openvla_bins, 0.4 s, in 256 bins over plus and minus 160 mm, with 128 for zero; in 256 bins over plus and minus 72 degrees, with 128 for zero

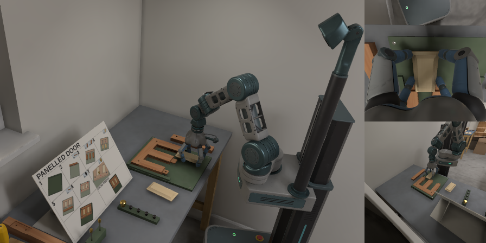R 55 177 1686, -10 85 51, -92 12 -38, 85, tips 0 -52 157, 53 0 157, 0 52 157, -53 0 157. Base. Camera 1850, 10 -85 -51

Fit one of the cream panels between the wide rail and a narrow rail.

119 135 136 128 128 128 112 128 128 128 129 128 128 128 129 128 127 128 128 128 128 128
